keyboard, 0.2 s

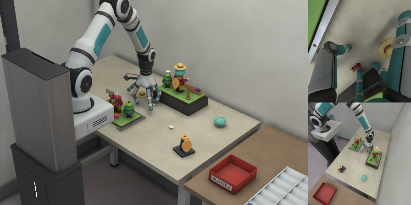R -24 1157 1966, 0 100 0, 86 0 51, 76, tips 0 -46 147, 112 -37 130, 27 37 147, -27 37 147, -113 -36 129. Base. Camera 1176, 1 51 86, 100 -2 0

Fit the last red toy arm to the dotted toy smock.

> a2 f2 s1 x1
